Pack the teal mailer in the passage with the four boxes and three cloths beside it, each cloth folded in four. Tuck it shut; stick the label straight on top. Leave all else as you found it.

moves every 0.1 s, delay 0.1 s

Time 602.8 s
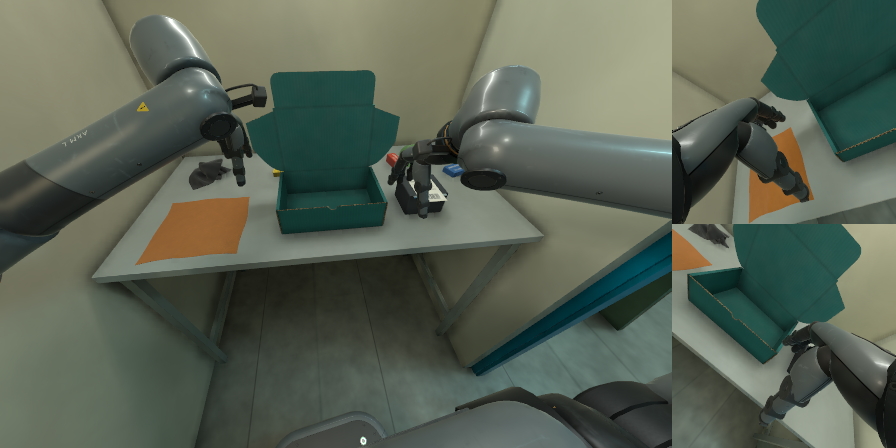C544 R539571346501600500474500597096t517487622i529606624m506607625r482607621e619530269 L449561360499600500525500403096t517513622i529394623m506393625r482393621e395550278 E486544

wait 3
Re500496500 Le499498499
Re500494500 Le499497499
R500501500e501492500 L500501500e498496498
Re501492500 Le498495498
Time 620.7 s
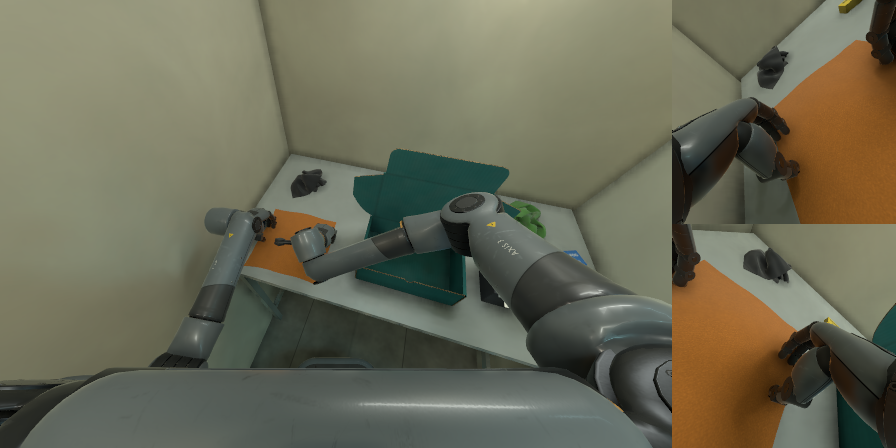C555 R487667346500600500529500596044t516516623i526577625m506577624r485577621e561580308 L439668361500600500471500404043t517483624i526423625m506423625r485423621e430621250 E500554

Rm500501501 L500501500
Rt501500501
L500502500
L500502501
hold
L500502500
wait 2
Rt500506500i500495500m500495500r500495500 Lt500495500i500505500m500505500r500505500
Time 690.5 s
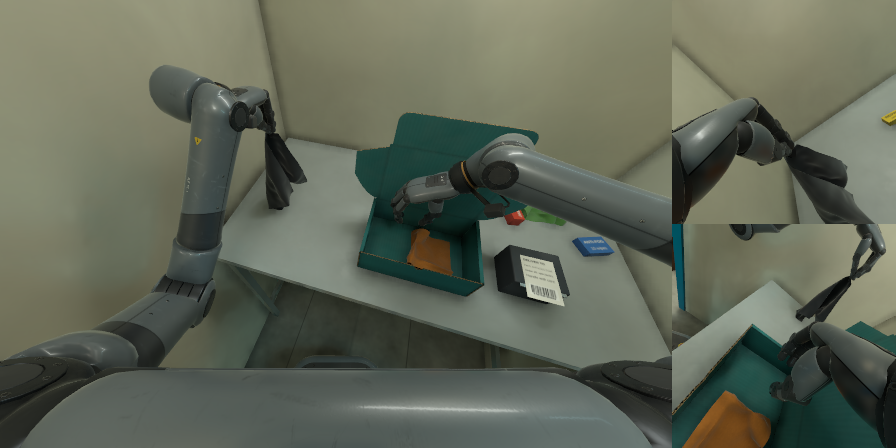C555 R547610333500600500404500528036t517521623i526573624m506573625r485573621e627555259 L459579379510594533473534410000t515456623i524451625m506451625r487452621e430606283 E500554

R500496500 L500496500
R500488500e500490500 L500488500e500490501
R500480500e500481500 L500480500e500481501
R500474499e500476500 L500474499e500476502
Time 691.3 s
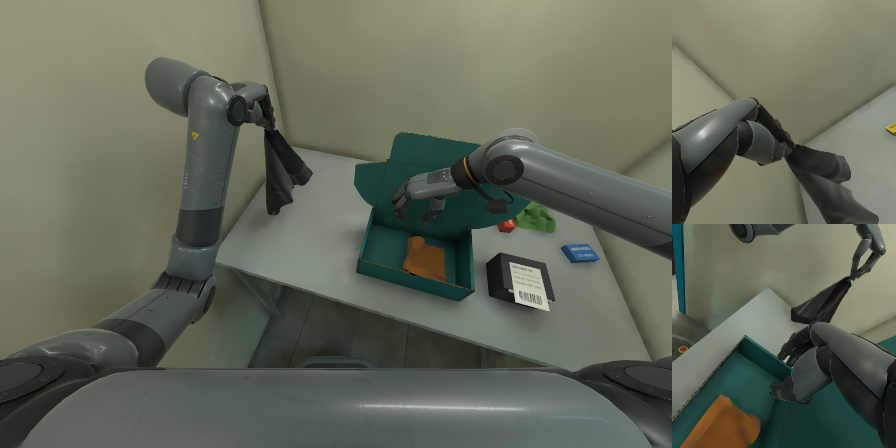C555 R547607333500600500404500528036t517521623i526573624m506573625r485573621e627555259 L459577379510594533473534410000t515455623i524451625m506451625r487452621e430606285 E500554

R500479500e500479500 L500479500e500479499
R500482500e500480501 L500482500e500481497
R500490499e500486501 L500490499e500487496
hold
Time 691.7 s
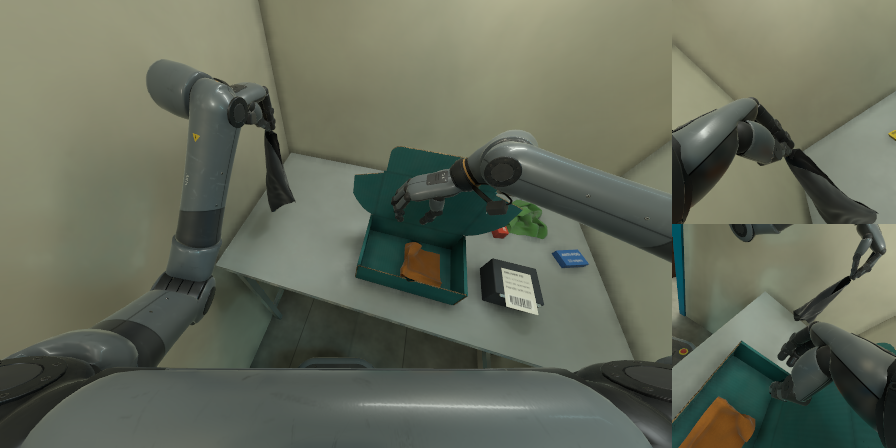C555 R547608333500600500404500528036t517521623i526573624m506573625r485573621e627555259 L459578379510594533473534410000t515455623i524451625m506451625r487452621e430606284 E500554

hold
L500500501
hold
hold
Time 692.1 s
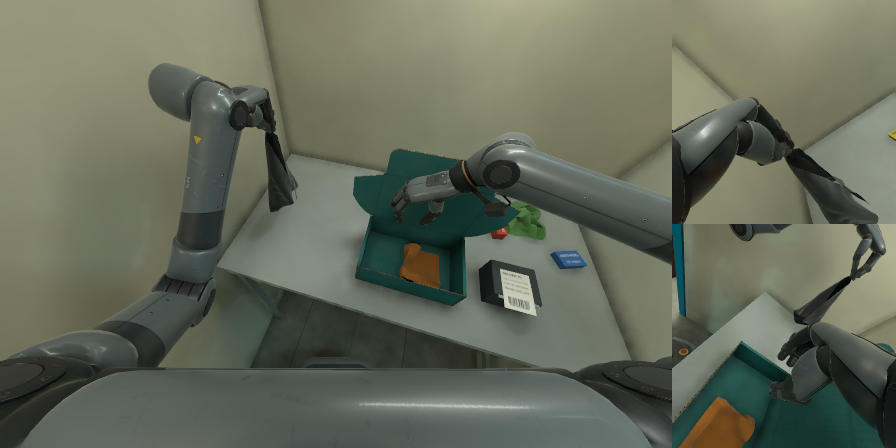C555 R547609332500600500404500528036t517521623i526573624m506573625r485573621e627555259 L459579379510594533473534410000t515455623i524451625m506451625r487452621e430606283 E500554

hold
hold
hold
hold
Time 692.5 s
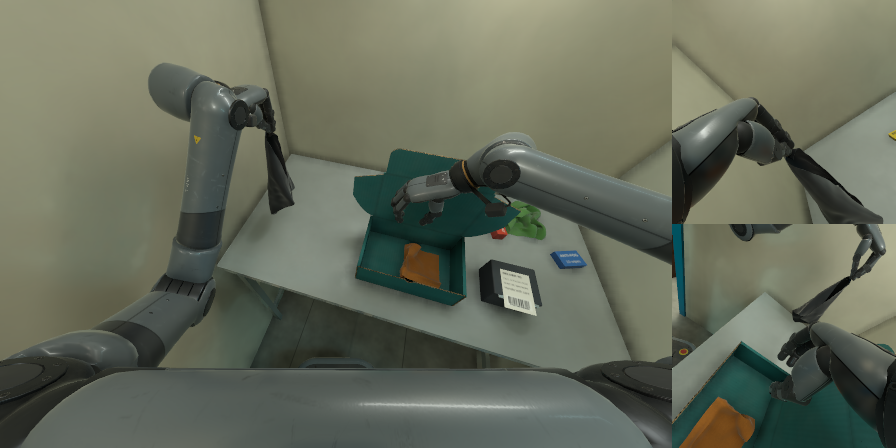C555 R547609332500600500404500528036t517521623i526573624m506573625r485573621e627555259 L459578379510594533473534410000t515455623i524451625m506451625r487452621e430606283 E500554

hold
hold
hold
hold
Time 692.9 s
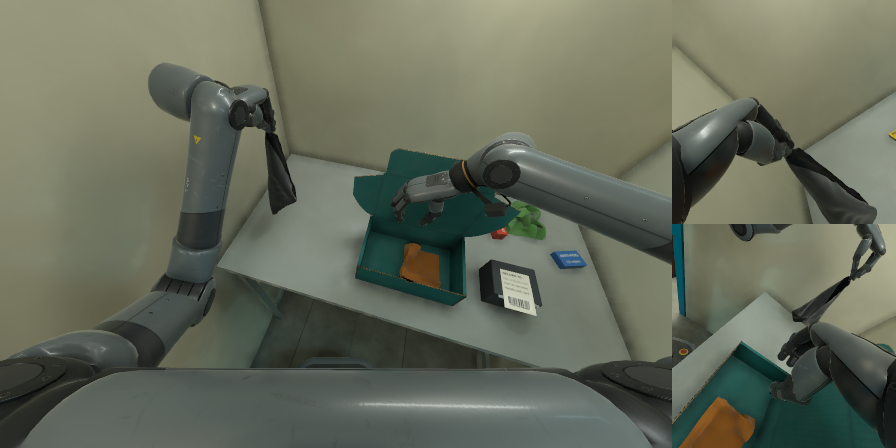C555 R547609332500600500404500528036t517521623i526573624m506573625r485573621e627555259 L459578379510594533473534410000t515455623i524451625m506451625r487452621e430606283 E500554

hold
hold
hold
hold
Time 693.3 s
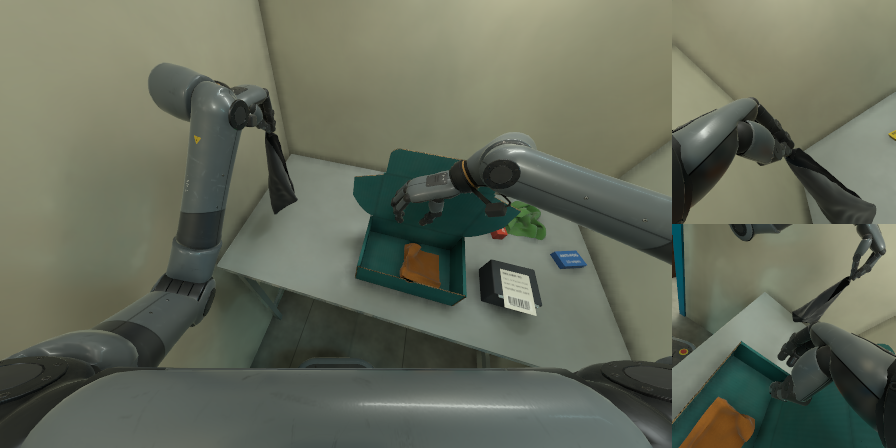C555 R547609332500600500404500528036t517521623i526573624m506573625r485573621e627555259 L459578379510594533473534410000t515455623i524451625m506451625r487452621e430606283 E500554

hold
hold
hold
hold
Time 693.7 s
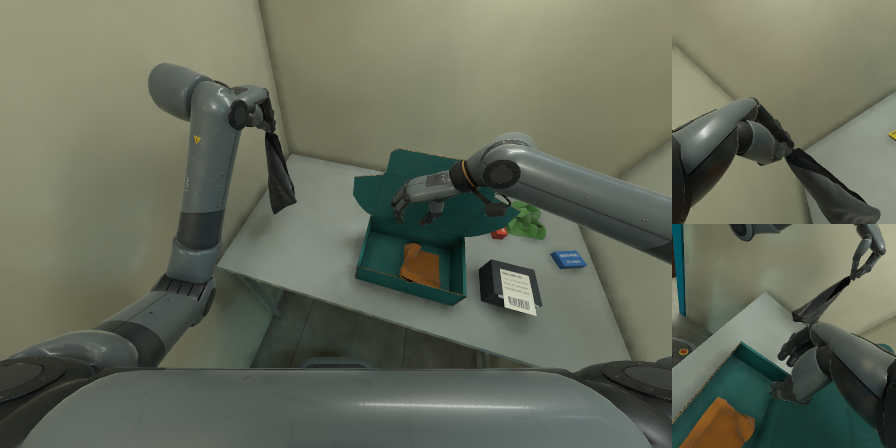C555 R547609332500600500404500528036t517521623i526573624m506573625r485573621e627555259 L459578379510594533473534410000t515455623i524451625m506451625r487452621e430606283 E500554

hold
hold
hold
hold
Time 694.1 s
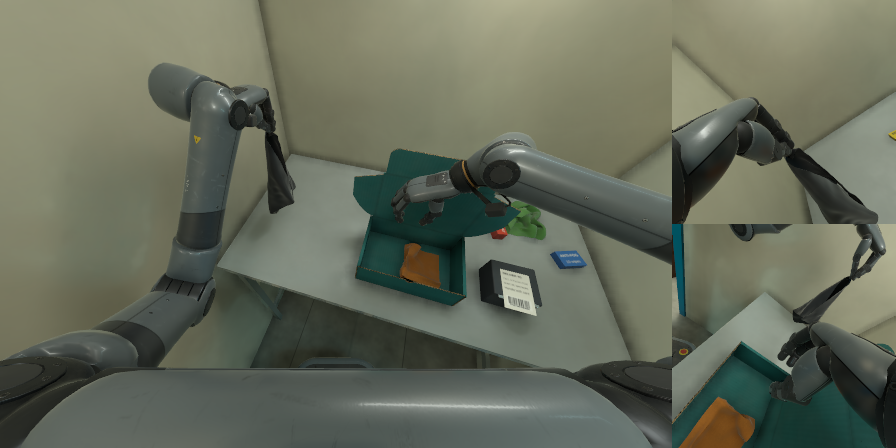C555 R547609332500600500404500528036t517521623i526573624m506573625r485573621e627555259 L459578379510594533473534410000t515455623i524451625m506451625r487452621e430606283 E500554

hold
hold
hold
hold
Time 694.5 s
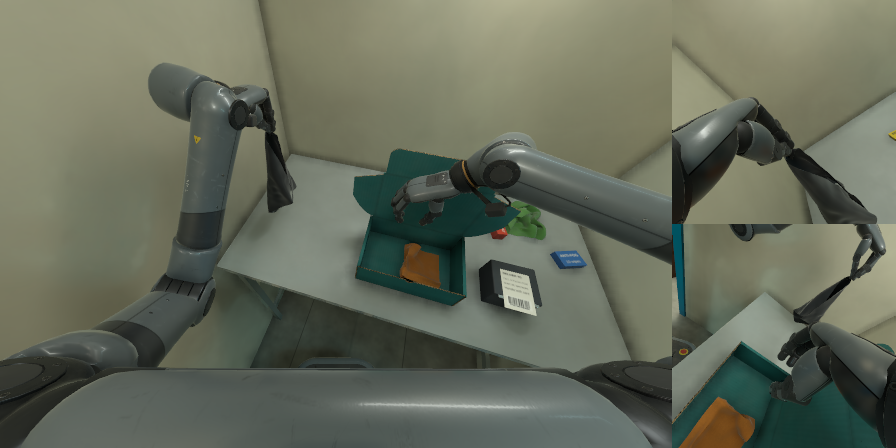C555 R547609332500600500404500528036t517521623i526573624m506573625r485573621e627555259 L459578379510594533473534410000t515455623i524451625m506451625r487452621e430606283 E500554

hold
hold
hold
hold
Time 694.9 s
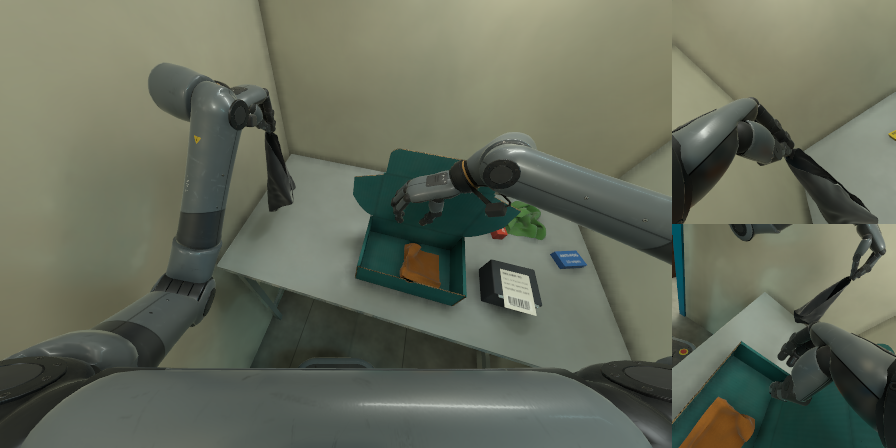C555 R547609332500600500404500528036t517521623i526573624m506573625r485573621e627555259 L459578379510594533473534410000t515455623i524451625m506451625r487452621e430606283 E500554

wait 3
R493502503499507501500 L500499499500496500500
R486503505498514502500 L501499498500492500500
R483504505498517503500 L502499498500491500500
R483504505498517503500 L502499499500492500500
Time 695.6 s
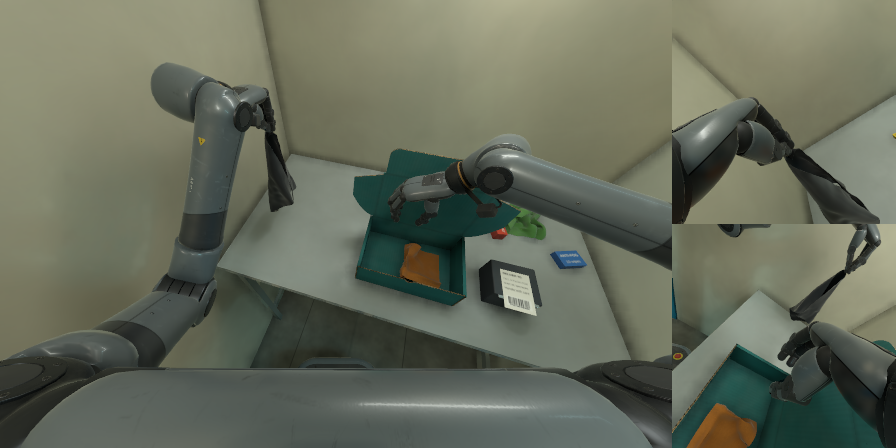C555 R544610333498600499407499538036t517521623i526573624m506573625r485573621e626556260 L459578379508594533478534409000t515455623i524451625m506451625r487452621e430606283 E500554

R483504505498517503500 L502498499500492500500
R484503506499517503500 L501499498500491500500
R483504505499517503500 L502499498500491500500
R483504505499517503500 L502498498500492500500
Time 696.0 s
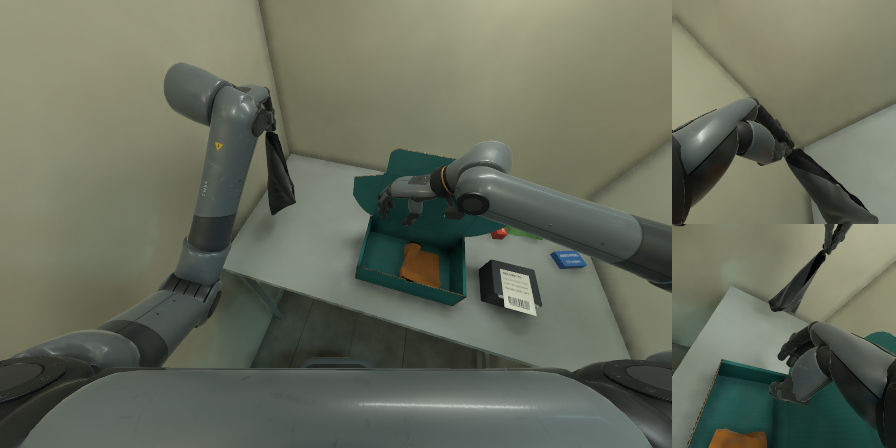C555 R536611336494600497420497560036t517521623i526573624m506573625r485573621e625561262 L460578378504594534490534407000t515455623i524451625m506451625r487452621e432607283 E500554

R484504505498516503500 L502498498500492500500
R484504504498516503500 L501498499500492500500
R483504505499517502500 L502499499500492500500
R483504505499517502500 L502499499500491500500
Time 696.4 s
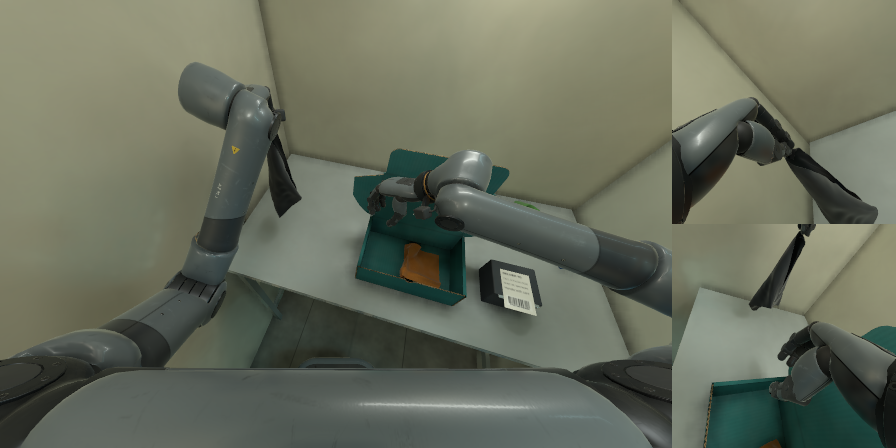C555 R529613338488599496438496578036t517521623i526573624m506573625r485573621e622570266 L460577378500594535502535406000t515455623i524451624m506451625r487452621e435606284 E500554

R483503505498517503500 L501499499500491500500
R483504505498517503500 L502499498499492500500
R483504505499517503500 L502499498499492500500
R484504504499516503500 L501499499500492500500
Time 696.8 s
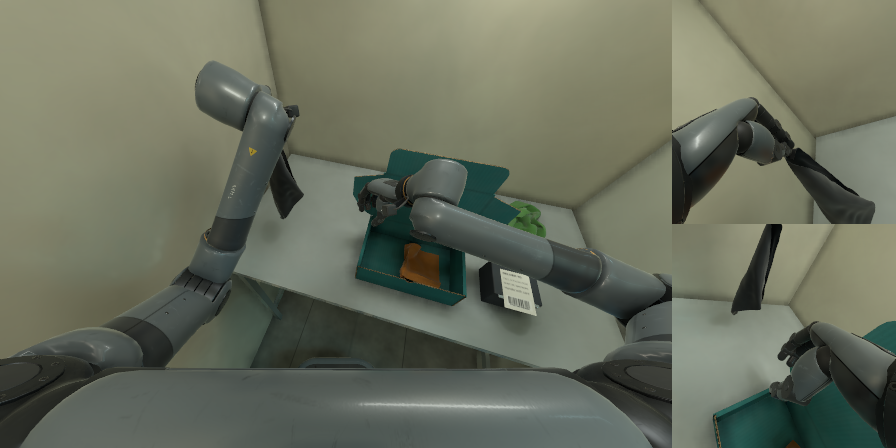C555 R521615340483599497460496592036t517521623i526573624m506573625r485573621e615581270 L461576377495594534514534407000t515455623i524451624m506451625r487452621e437606286 E500554

R484504504498516503500 L501498499500492500500e501496504
R483504505498517502500 L502498498500491500500e497495506
R482504505498517502500 L502499498500491500500
R483504504498516503500 L501499499500492500500e498494506
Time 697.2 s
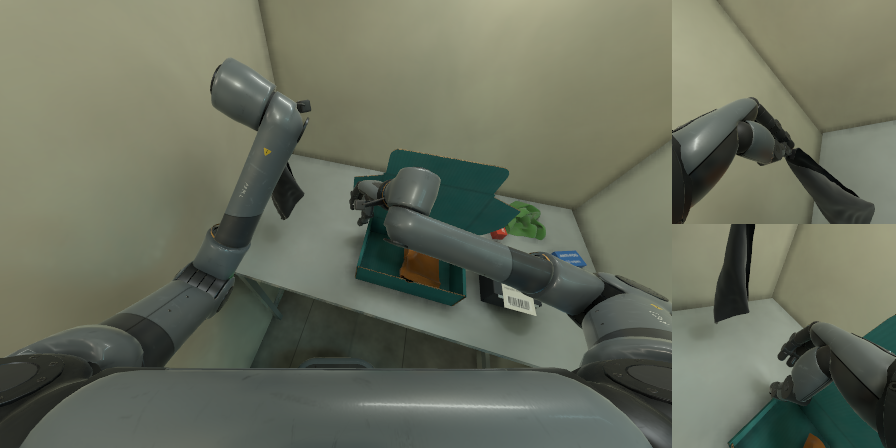C555 R514616343479598499485497599036t517521623i526573624m506573625r485573621e606590275 L461576376491594533526534410000t515455623i524451624m506451625r487452621e437604288 E500554

R484504505499516503500 L502499499500492500500
R485504505499516503500 L501499499500492500500
R487503505501513507500 L501499499499495500500
R489503506504510510500
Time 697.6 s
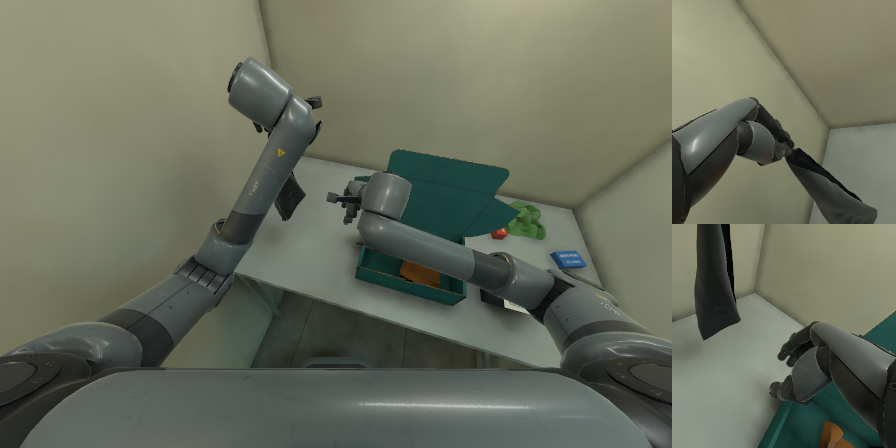C555 R507618345474597503509500600036t517521623i526573624m506573625r485573621e596597280 L462576376487594532537534414000t515455623i524451625m506451625r487452621e438603290 E500554

R491504506506509512500
R492503506506509513500e497511488
R492504506506509513500
R491504507505508512500
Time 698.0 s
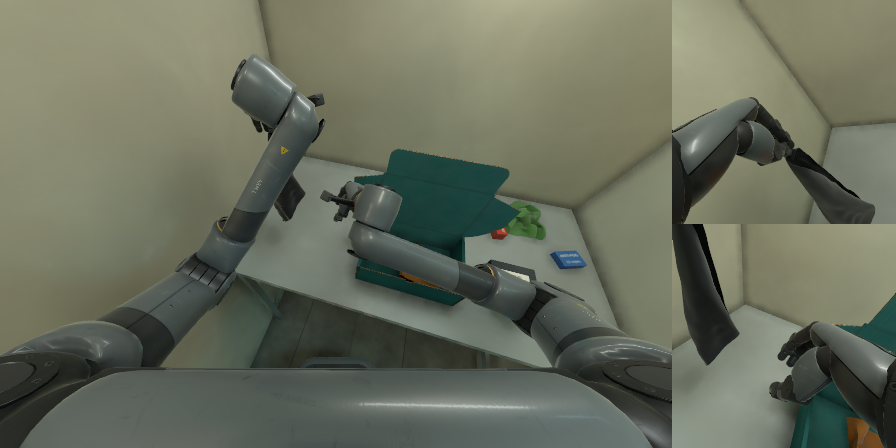C555 R502619348459590514524496597036t517521623i526573624m506573625r485573621e593602276 L462575376486594531538534414000t515455623i524451625m506451625r487452621e439602290 E500554

R491504507505508512500
R491504507506509513500
R491504506506509513500
R491504506506509513500
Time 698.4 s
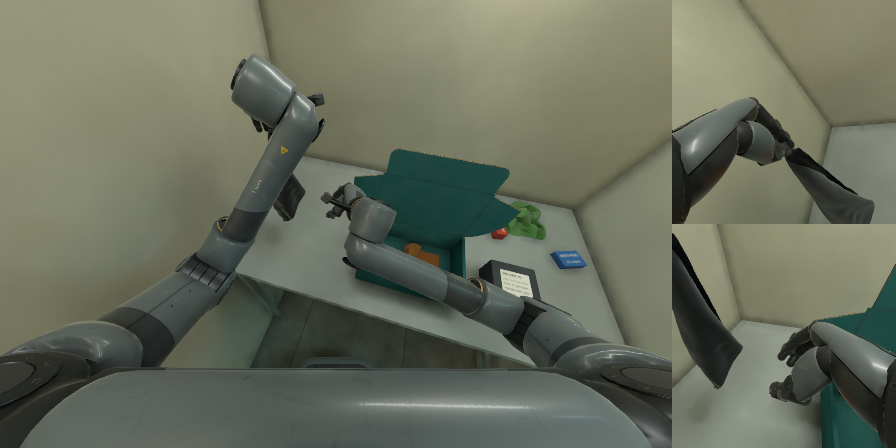C555 R498620352446580526537495593036t517521623i526573624m506573625r485573621e590608270 L462575376486594531538534414000t515455623i524451625m506451625r487452621e439602290 E500554

R491504507506509513500
R490504507506509512500
R490504507506509512500e485510489
R490504506506509513500
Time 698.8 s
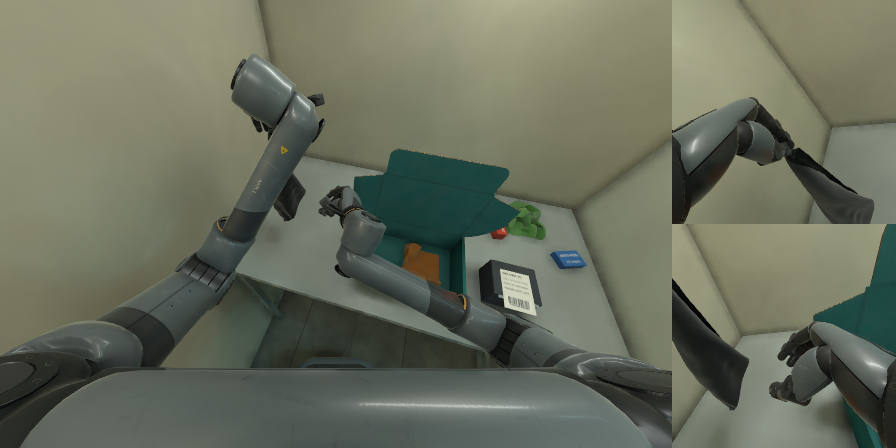C555 R494621355436566540550495586036t517521623i526573624m506573625r485573621e583614264 L462575376486594531538534414000t515455623i524451625m506451625r487452621e439602290 E500554

R492504506505509513500
R493504505505508512500
R495503503504505508500
R497501502
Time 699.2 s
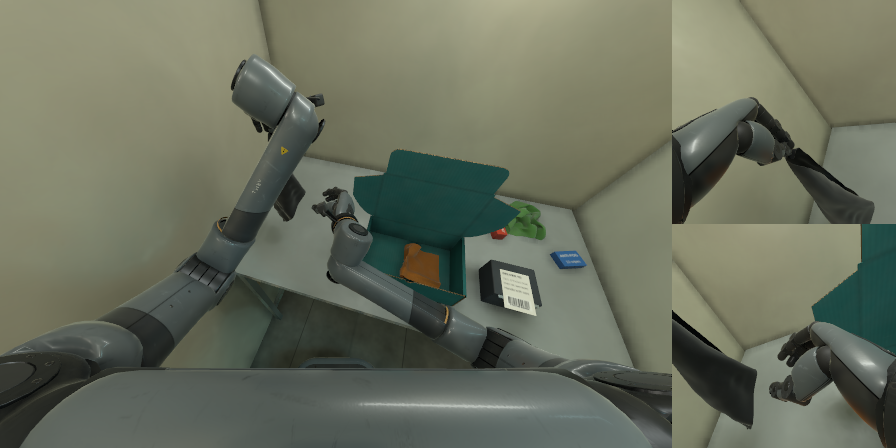C555 R490622358431550553561499579036t517521623i526573624m506573625r485573621e576618259 L462575376486594531538534414000t515455623i524451625m506451625r487452621e439602290 E500554

hold
hold
R500500500
hold
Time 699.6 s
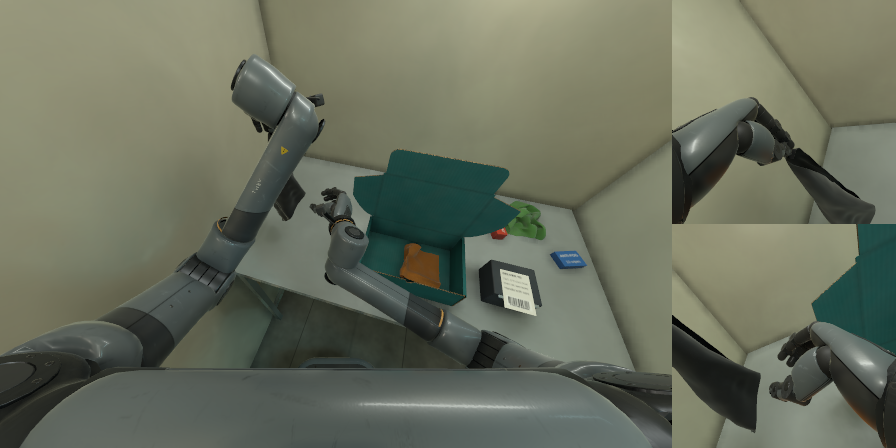C555 R489622359431547555562500578036t517521623i526573624m506573625r485573621e574618258 L462575376486594531538534414000t515455623i524451625m506451625r487452621e439602290 E500554

hold
hold
hold
hold
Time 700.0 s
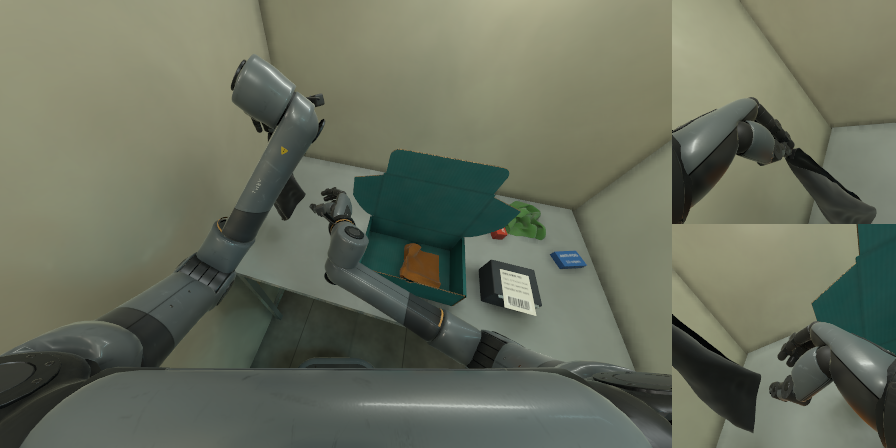C555 R489622359431547555562500578036t517521623i526573624m506573625r485573621e574619258 L462575376486594531538534414000t515455623i524451624m506451625r487452621e439602290 E500554

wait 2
L500500501500504500500
L500499501501509500500
L499499501501511500500
L499499501500511500500
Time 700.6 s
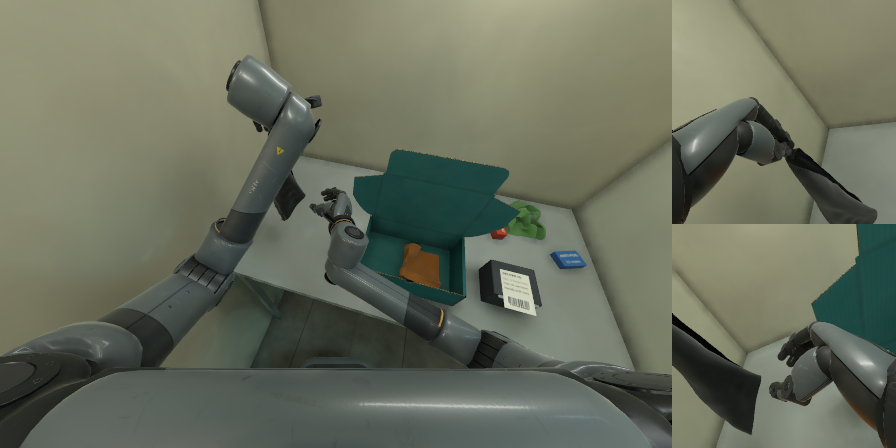C555 R489622359431547555562500578036t517521623i526573624m506573625r485573621e574618258 L462575376488594532532534412000t515455623i524451625m506451625r487452621e437603289 E500554

L499498502500511500500
L500499502500511500500
L500499502500510500500
L500498502501510500500
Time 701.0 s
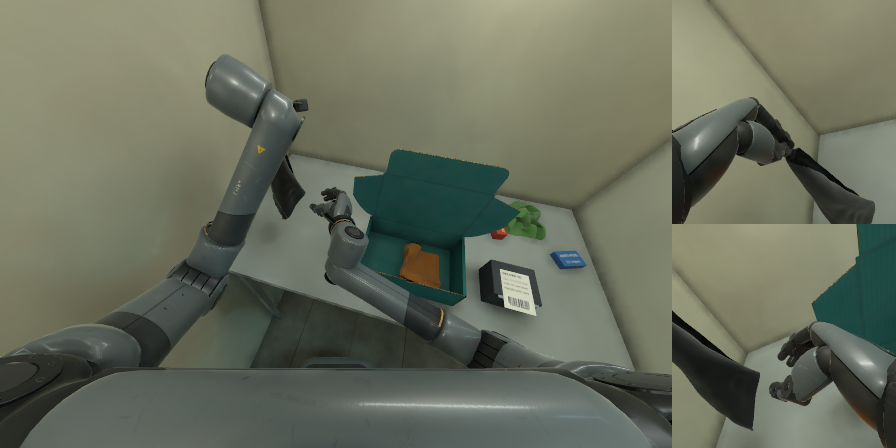C555 R489622359431547555562500578036t517521623i526573624m506573625r485573621e574618258 L462575377494594533517534408000t515455623i524451625m506451625r487452621e435604288 E500554

L500499502501511500500
L499499502500511500500
L499499502500511500500
L499499502500510500500
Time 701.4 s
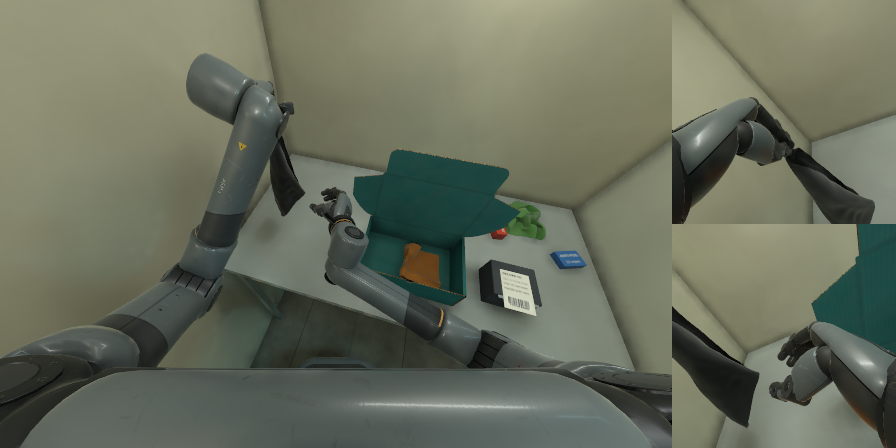C555 R489622359431547555562500578036t517521623i526573624m506573625r485573621e574618258 L462575378499594534502534406000t515455623i524451625m506451625r487452621e433604287 E500554

L500499502500510500500
L500499502500511500500
L500499502500511500500
L499499501500510499500
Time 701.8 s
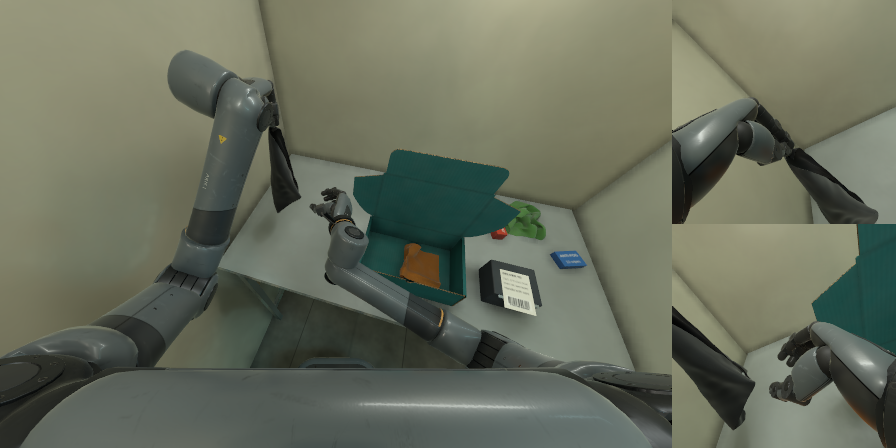C555 R489622359431547555562500578036t517521623i526573624m506573625r485573621e574618258 L462574379504594534487534407000t515455623i524451625m506451625r487452621e430604286 E500554

L500499501500506499500
hold
hold
hold
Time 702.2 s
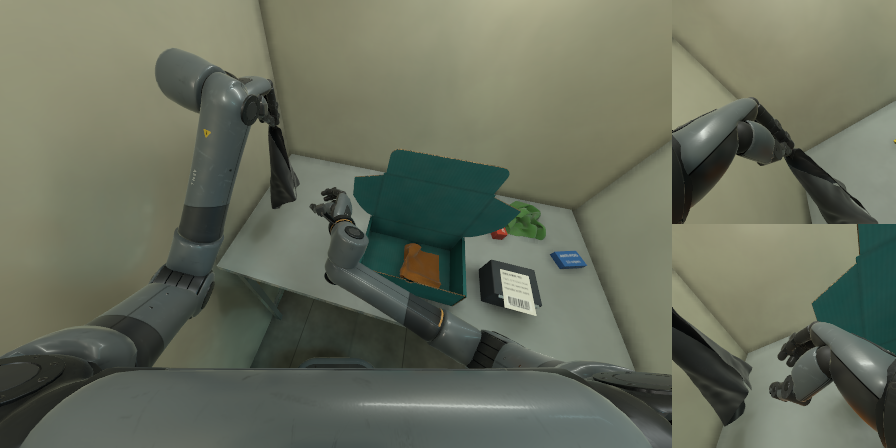C555 R489622359431547555562500578036t517521623i526573624m506573625r485573621e574618258 L462574380508594533479534408000t515455623i524451625m506451625r487452621e429603286 E500554

hold
hold
hold
hold
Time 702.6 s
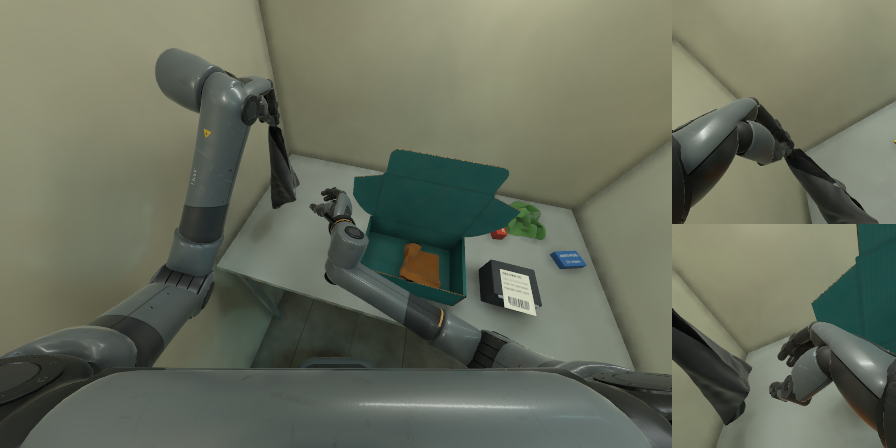C555 R489622359431547555562500578036t517521623i526573624m506573625r485573621e574618258 L462574380508594533479534408000t515455623i524451625m506451625r487452621e429603286 E500554

hold
hold
hold
hold
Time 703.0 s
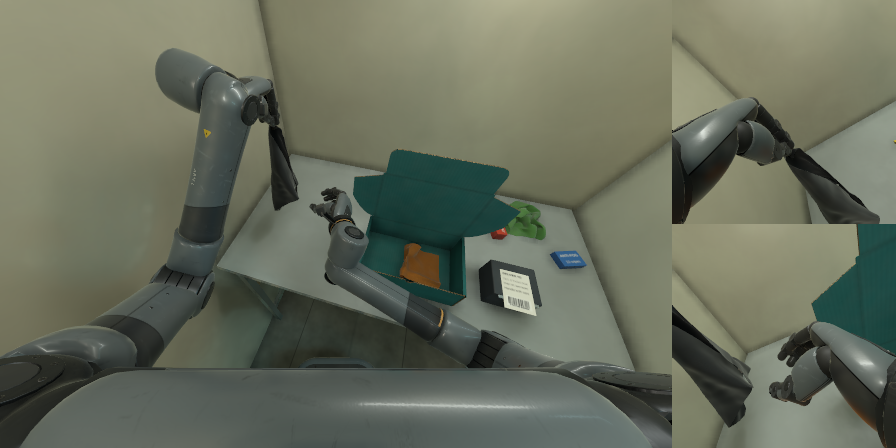C555 R489622359431547555562500578036t517521623i526573624m506573625r485573621e574618258 L462574380508594533479534408000t515455623i524451625m506451625r487452621e429603286 E500554

hold
hold
hold
hold
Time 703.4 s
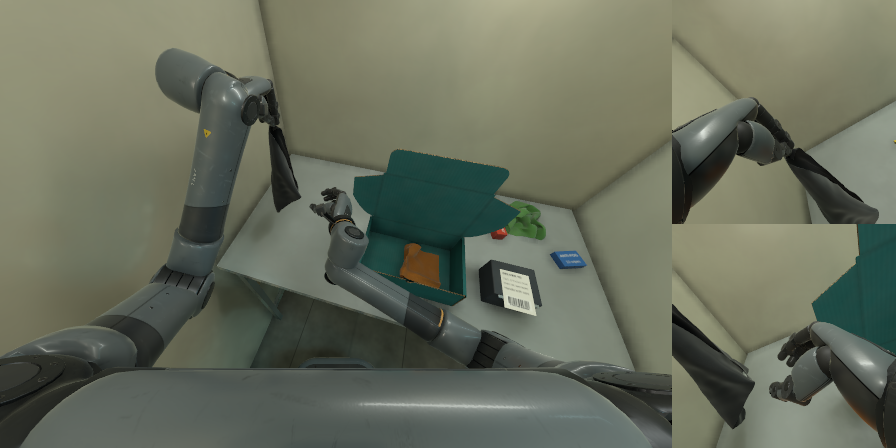C555 R489622359431547555562500578036t517521623i526573624m506573625r485573621e574618258 L462574380508594533479534408000t515455623i524451625m506451625r487452621e429603286 E500554

hold
hold
hold
hold
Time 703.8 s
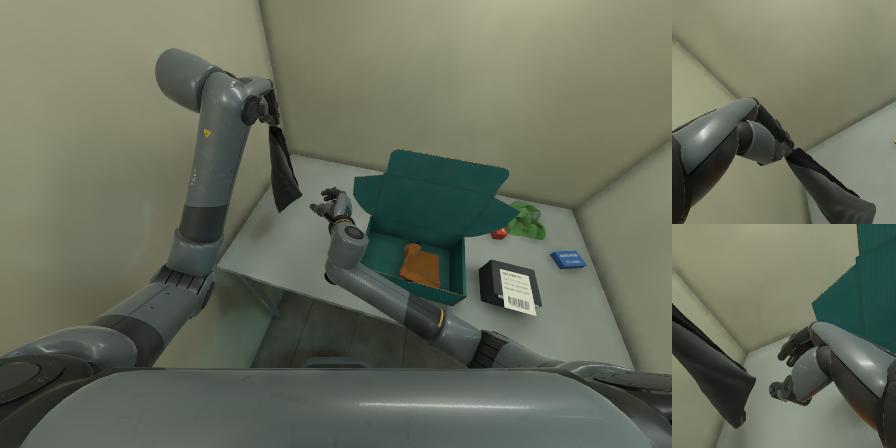C555 R489622359431547555562500578036t517521623i526573624m506573625r485573621e574618258 L462574380508594533479534408000t515455623i524451625m506451625r487452621e429603286 E500554

hold
hold
hold
hold
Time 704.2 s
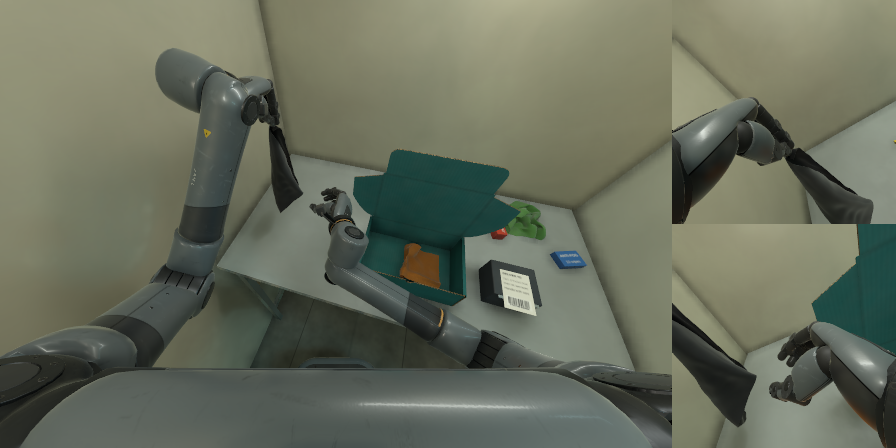C555 R489622359431547555562500578036t517521623i526573624m506573625r485573621e574618258 L462574380508594533479534408000t515455623i524451625m506451625r487452621e429603286 E500554

hold
hold
hold
hold
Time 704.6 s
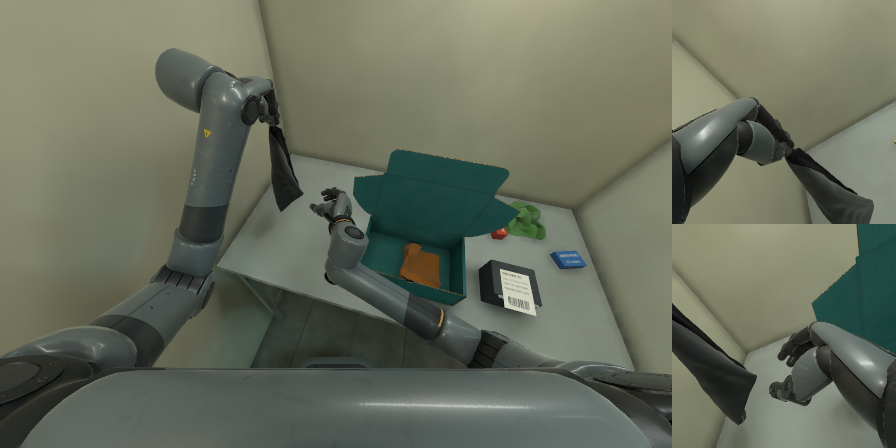C555 R489622359431547555562500578036t517521623i526573624m506573625r485573621e574618258 L462574380508594533479534408000t515455623i524451625m506451625r487452621e429603286 E500554

hold
hold
hold
hold
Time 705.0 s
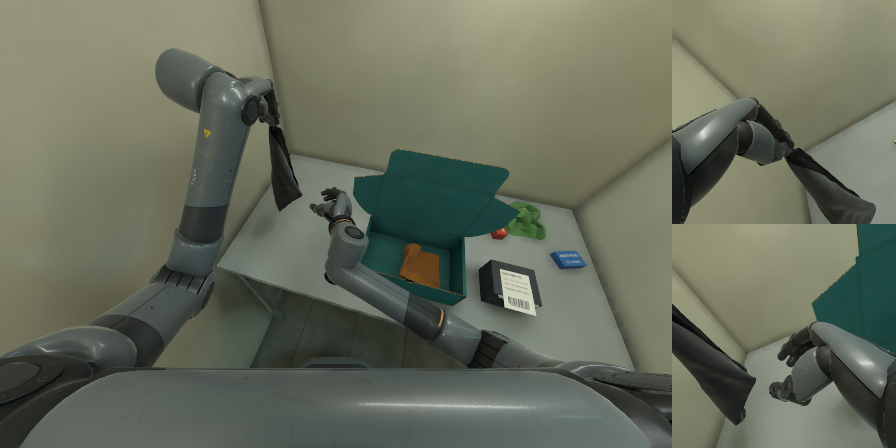C555 R489622359431547555562500578036t517521623i526573624m506573625r485573621e574618258 L462574380508594533479534408000t515455623i524451625m506451625r487452621e429603286 E500554

hold
hold
hold
hold
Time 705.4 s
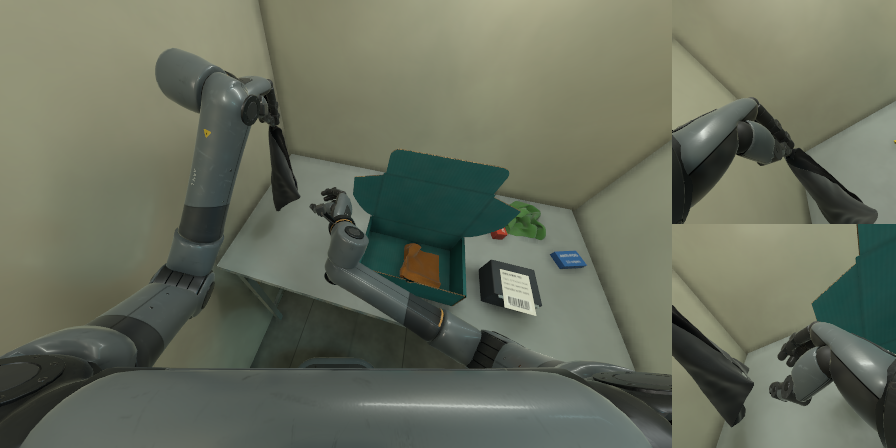C555 R489622359431547555562500578036t517521623i526573624m506573625r485573621e574618258 L462574380508594533479534408000t515455623i524451625m506451625r487452621e429603286 E500554

hold
hold
hold
hold
